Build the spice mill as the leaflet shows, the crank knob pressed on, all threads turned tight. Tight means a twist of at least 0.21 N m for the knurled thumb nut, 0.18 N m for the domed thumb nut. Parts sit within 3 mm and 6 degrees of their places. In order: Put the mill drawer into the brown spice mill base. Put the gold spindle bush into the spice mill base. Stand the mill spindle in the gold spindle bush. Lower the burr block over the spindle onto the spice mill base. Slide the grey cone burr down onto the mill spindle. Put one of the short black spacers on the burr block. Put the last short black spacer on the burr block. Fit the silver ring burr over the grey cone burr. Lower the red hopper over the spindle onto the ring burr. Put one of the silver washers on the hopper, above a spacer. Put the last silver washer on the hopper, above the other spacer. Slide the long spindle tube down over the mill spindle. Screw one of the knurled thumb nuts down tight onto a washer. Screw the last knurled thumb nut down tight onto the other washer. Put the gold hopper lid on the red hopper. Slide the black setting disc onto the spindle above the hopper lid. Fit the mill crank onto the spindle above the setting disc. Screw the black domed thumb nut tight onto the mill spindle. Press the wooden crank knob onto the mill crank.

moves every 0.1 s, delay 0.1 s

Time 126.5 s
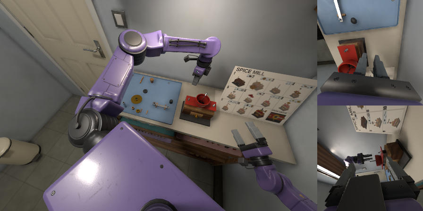C558 R599620297485500599500600500094e621570176 L554620369500600500554500584023e477552343 E540558

L450518558500488500500e475513509
L451517558500488500500e478514507
L451517557501488500500e482514506
L452518556501489501500e488516504
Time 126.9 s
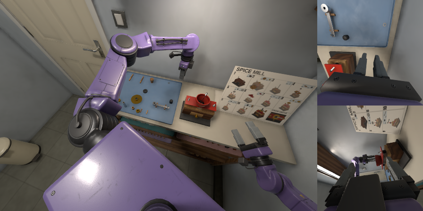C558 R599619297485500599500600500094e621570176 L538626389501600499541501591023e468556346 E540558

L457521551501490501500e495518503
L464525542500492500500
L477532528500494500500
L487538515
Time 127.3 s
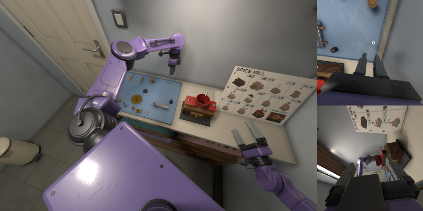C558 R599619297485500599500600500094e621570176 L523634406500600499530501595023e465562347 E540558

L495541506
L499540502
L501532500
L501523500
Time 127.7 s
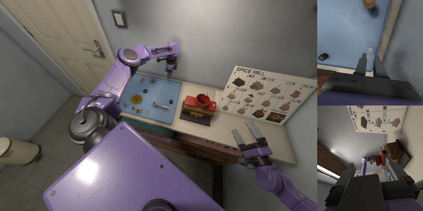C558 R599619297485500599500600500094e621570176 L521647408500600499528501596023e468569347 E540558

L500513500
hold
hold
hold
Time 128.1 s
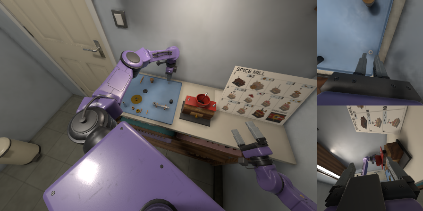C558 R599619297485500599500600500094e621570176 L521652408500600499529501596023e469572347 E540558

L500504500
L500509500
L500518500
L500523501
L500525501
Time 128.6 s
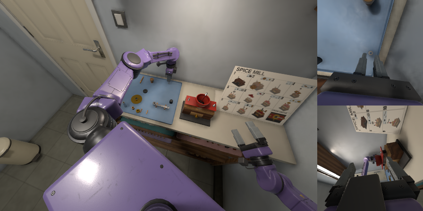C558 R599619297485500599500600500094e621570176 L521654408500600499529501596023e470574347 E540558

L501523501
L501516501
L500510500
L500504500
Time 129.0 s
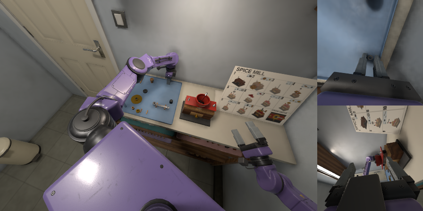C558 R599619297485500599500600500094e621570176 L521662408500600499529501596023e474579345 E540558

hold
hold
L499502500500500500492
hold
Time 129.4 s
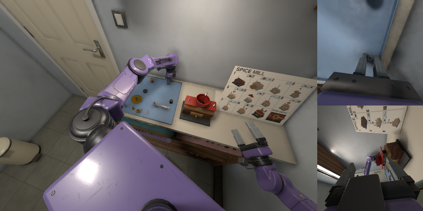C558 R599619297485500599500600500094e621570176 L521663409500600500529500596023e474580346 E540558

L499502500500500500494
hold
L500501500500500500494
L500495499
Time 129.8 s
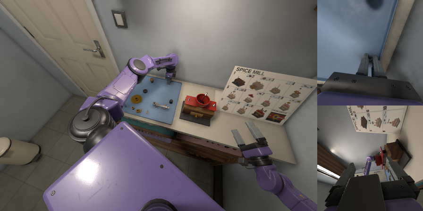C558 R599619297485500599500600500094e621570176 L521663409500600500529500596015e474580346 E540558

L502488495e489491504
L506475485
L512465472
L518460456
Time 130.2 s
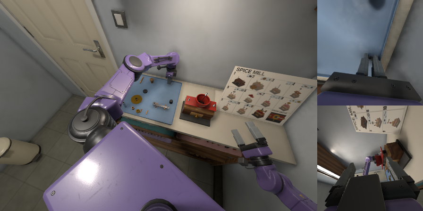C558 R599620297485500599500600500094e621570176 L522659406500600500529500596015e471577346 E540558

L522460443
L525461435e482465500
L526461433e489469498
L527461433e495471496
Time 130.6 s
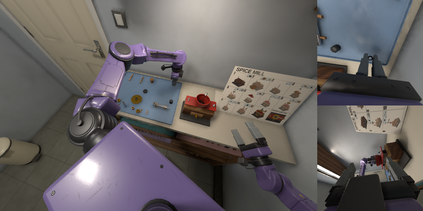C558 R599620297485500599500600500094e621570176 L530645388500600501529499596015e462563348 E540558

L527461433e502472495
L527461433e506471493
L527462434e511472492
L525467438e515474491
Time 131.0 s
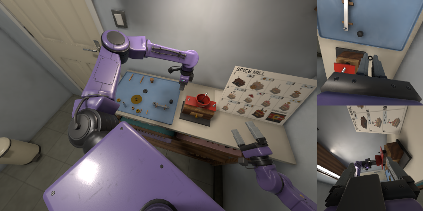C558 R599619297485500599500600500094e621570176 L540632365501600501529499596015e461553346 E540558

L522476445e516480492
L516491459e515489494
L510504474e512499498
L505511488
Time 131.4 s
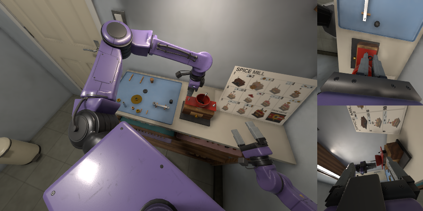C558 R599619297485500599500600500094e621570176 L547625348500600501529499596015e466546344 E540558

L502512495
L500510499
L500507500
L500504500
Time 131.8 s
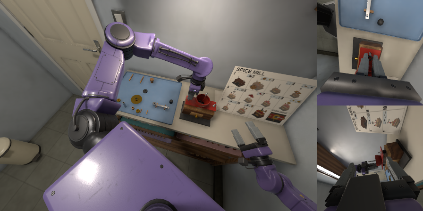C558 R599619297485500599500600500094e621570176 L547628346500600500529500596015e468547343 E540558

hold
hold
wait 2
L500501500
L500502500
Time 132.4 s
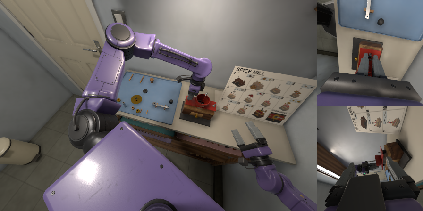C558 R599619297485500599500600500094e621570176 L547629346500600500529500596015e468548344 E540558

L500504500
L499505500
L499507500
L499509500
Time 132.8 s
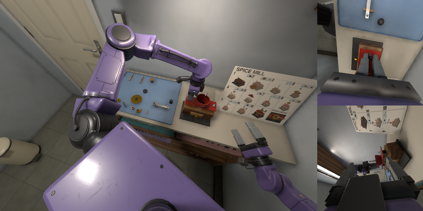C558 R599619297485500599500600500094e621570176 L547631346500600500529500596015e468548344 E540558

L500511500
L500511500
L500508500
L500504500
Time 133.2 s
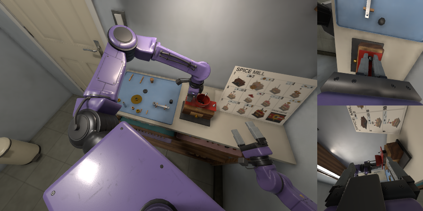C558 R599619297485500599500600500094e621570176 L547634346500600500528500596015e469549344 E540558

hold
hold
hold
L500500500500500500510
L500500500500500500508
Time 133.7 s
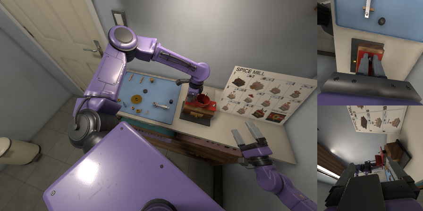C558 R599619297485500599500600500094e621570176 L547635346500600500529500596015e469550344 E540558

hold
hold
L500497500
L500491500
L500479500
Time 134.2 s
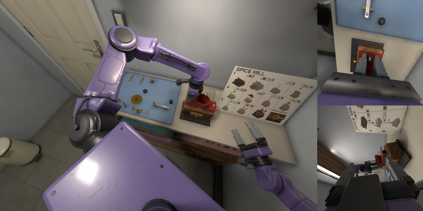C558 R599619297485500599500600500094e621570176 L547634346500600500529500596023e469550344 E540558

L499466500e493487497
L493461500e486485497
L483465500e478487498
L468478501e465491500
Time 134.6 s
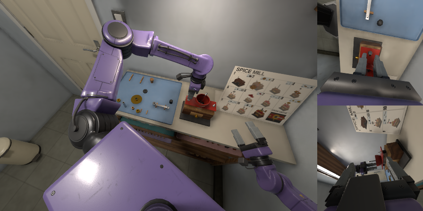C558 R599620297485500599500600500094e621570176 L546624346500600500528500596023e466546343 E540558

L451494502e451499501
L438507503e440507501
L430514503e432515498
L428517503e428521493
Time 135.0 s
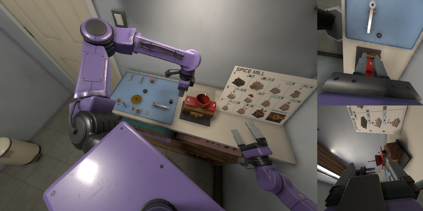C558 R599620297485500599500600500094e621570176 L530621346501600500528500596023e451544343 E540558

L427518503e427528487
L427518502499500501503e428538481
L427518502
L427518502
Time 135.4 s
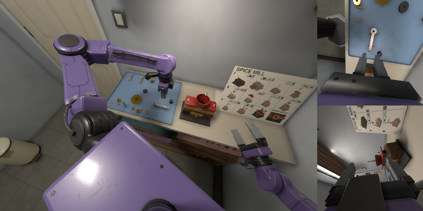C558 R599619297485500599500600500094e621570176 L502628348501600500528500596026e420557337 E540558

L427518503
L427518502
L427518502
L427519502500500502503
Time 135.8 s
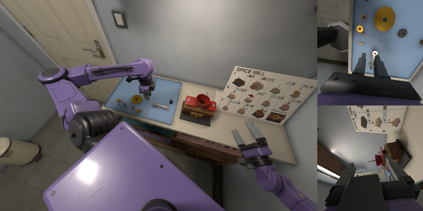C558 R599620297485500599500600500094e621570176 L481633348501600499529500596026e403574324 E540558

L426519503
L427519503
L429517503
L438515502
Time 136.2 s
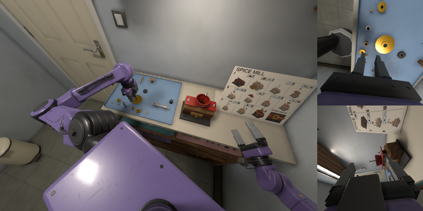C558 R599619297485500599500600500094e621570176 L454640349501600499529500596029e391597294 E540558

L452511502
L469508501e501512476
L484504501e501508488
Le501504496
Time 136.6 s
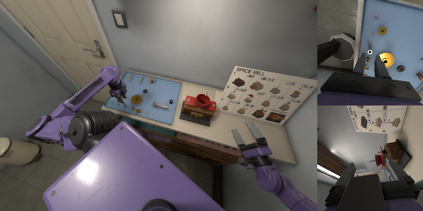C558 R599619297485500599500600500094e621570176 L441643350500600499529500596029e391600285 E540558

L498501500
L499500500
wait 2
L500506500
L499514500e500502495
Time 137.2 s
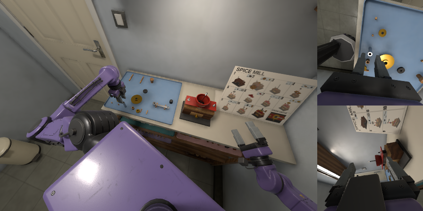C558 R599619297485500599500600500094e621570176 L440643350500600499528501596029e391601284 E540558

L499524500501500500500e499500494
L498529500e498497494
L499525500e497496496
L499517500e497495498
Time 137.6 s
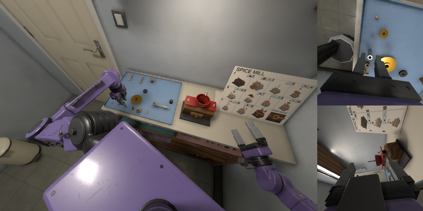C558 R599619297485500599500600500094e621570176 L440649350500600500528500596029e391601282 E540558

L500509500e498496499
L500504500500499500471
hold
hold
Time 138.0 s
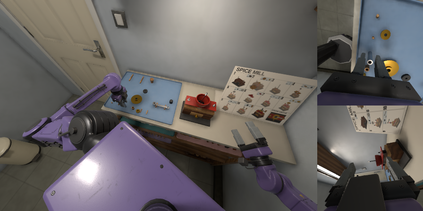C558 R599620297485500599500600500094e621570176 L440654350500600500528500596029e390600282 E540558

hold
L500499500
L500493500
L500485500
L500471500
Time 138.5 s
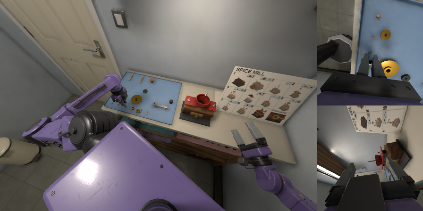C558 R599620297485500599500600500094e621570176 L440653350500600500528500596014e390599282 E540558

L503460499
L513455499e494482515
L526457498
L543463497
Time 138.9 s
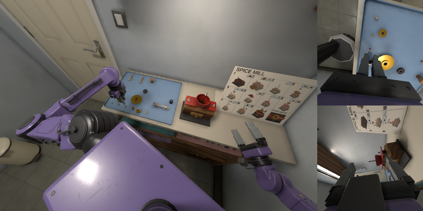C558 R599620297485500599500600500094e621570176 L441642350500600501528500596014e388595284 E540558

L558469496
L568473494
L572475494
L573475493
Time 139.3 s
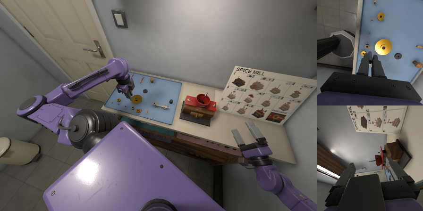C558 R599619297485500599500600500094e621570176 L458630349499600500528500596014e390585301 E540558

L573475494
L574475494
L574475494
L574475494
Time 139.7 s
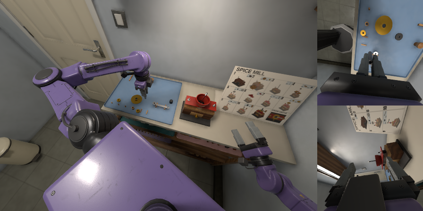C558 R599619297485500599500600500094e621570176 L483622346499600500528500596014e403572325 E540558

L574475494
L574475494
L574475495
L574475495500501498500
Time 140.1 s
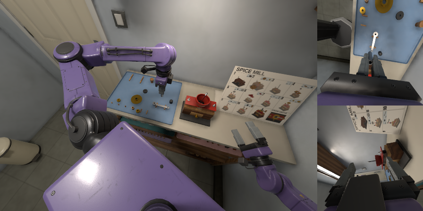C558 R599619297486500599500600500094e621570176 L508613344498600500528501596014e425557340 E540558

L574475495
L574475495e571478503
L574475495e571483498
L574475495e571486492
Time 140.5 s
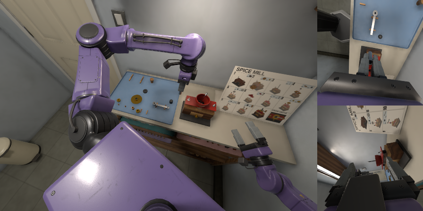C558 R599619297485500599500600500094e621570176 L533605342499600499529501596014e450546344 E540558

L571476495e569488487
L562484496e560494485
L551492497
L532501500
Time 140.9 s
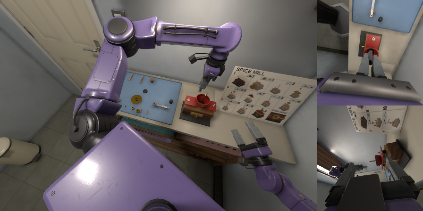C558 R599620297485500599500600500094e621570176 L557598340499600499529501596014e473542340 E540558

L517506502
L505506503
L501504502
hold
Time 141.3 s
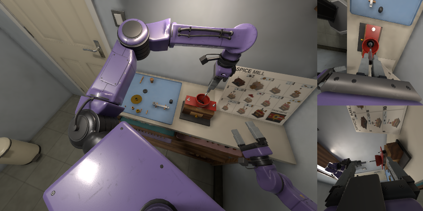C558 R599619297485500599500600500094e621570176 L565599340500600500529500596014e482543338 E540558

hold
hold
hold
hold
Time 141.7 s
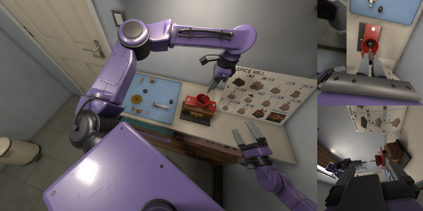C558 R599619297485500599500600500094e621570176 L566599340500600500529500596014e482543338 E540558

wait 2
L500500500
L499501500
L499503501
L498505501
L498506501
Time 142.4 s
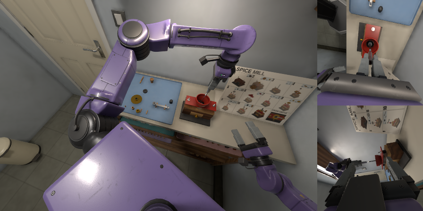C558 R599619297485500599500600500094e621570176 L565599340500600500529500596014e481544338 E540558

L499506500
L500505500
L500504500
L500503500
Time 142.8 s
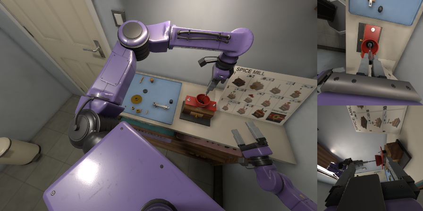C558 R599619297485500599500600500094e621570176 L565602340500600500529500596014e481544339 E540558

L500503500
hold
hold
hold
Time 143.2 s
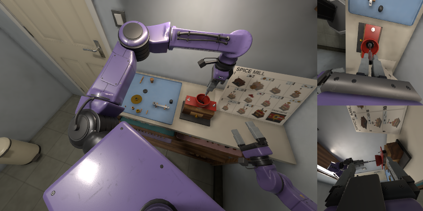C558 R599619297485500599500600500094e621570176 L565603341500600500529500596014e481545339 E540558

L499505500
L499511499
L499523500e501513505
L500532500
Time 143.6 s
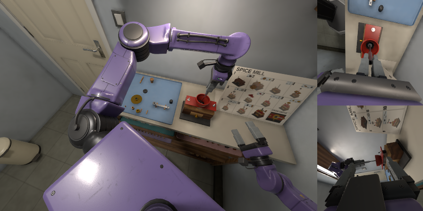C558 R599619297485500599500600500094e621570176 L565605340500600500529500596014e481545339 E540558

L500540500
L500543500
L499541500
L499535499e503518504
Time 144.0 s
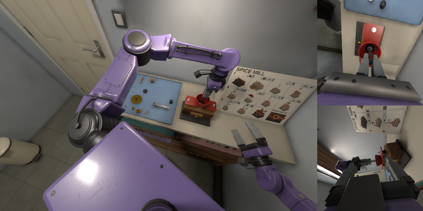C558 R599619297485500599500600500094e621570176 L565619340500600500529500596014e482551341 E540558

L499525499
L499515500
L500507500
hold
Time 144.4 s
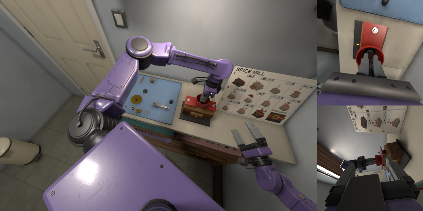C558 R599620297485500599500600500094e621570176 L565627340500600500529500596014e482556342 E540558

hold
hold
L500500500500500500510
L500500500500500500508
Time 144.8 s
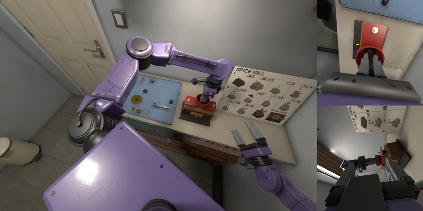C558 R599620297485500599500600500094e621570176 L565627340500600500529500596014e483557342 E540558

hold
hold
L500499500
L499493500
L499484500
